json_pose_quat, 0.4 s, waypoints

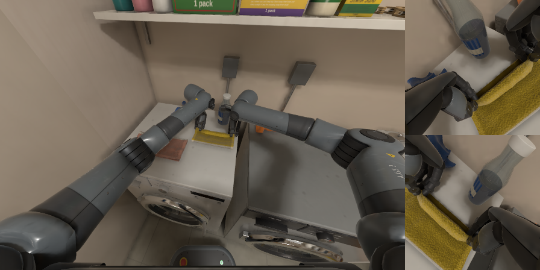R 638 -155 885, -37 11 -92, 91 -12 -39, 0, tips 18 43 122, 24 58 125, 6 57 125, -13 50 121. L 680 11 884, -38 10 -92, -88 27 40, 0, tips 17 -44 121, 25 -58 125, 6 -57 124, -13 -52 121. Base. Head 0 46. Camera 131 0 1400, 70 0 -72, 0 -100 0
{"right": {"position": [0.638, -0.155, 0.885], "rotation": [0.167, -0.742, -0.640, 0.108], "gripper": 0.000, "thumb": [0.018, 0.043, 0.122], "index": [0.024, 0.058, 0.125], "middle": [0.006, 0.057, 0.125], "ring": [-0.013, 0.050, 0.121]}, "left": {"position": [0.680, 0.011, 0.884], "rotation": [0.127, 0.583, -0.787, -0.157], "gripper": 0.000, "thumb": [0.017, -0.044, 0.121], "index": [0.025, -0.058, 0.125], "middle": [0.006, -0.057, 0.124], "ring": [-0.013, -0.052, 0.121]}, "base": [0.000, 0.000, 0.000], "head": [-0.001, 0.801]}

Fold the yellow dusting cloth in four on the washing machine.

{"right": {"position": [0.640, -0.155, 0.881], "rotation": [0.161, -0.743, -0.641, 0.106], "thumb": [0.018, 0.038, 0.123], "index": [0.024, 0.058, 0.124], "middle": [0.006, 0.059, 0.125], "ring": [-0.014, 0.058, 0.121]}, "left": {"position": [0.682, 0.009, 0.880], "rotation": [0.124, 0.582, -0.789, -0.150], "thumb": [0.017, -0.035, 0.122], "index": [0.025, -0.060, 0.124], "middle": [0.006, -0.061, 0.124], "ring": [-0.014, -0.060, 0.121]}}
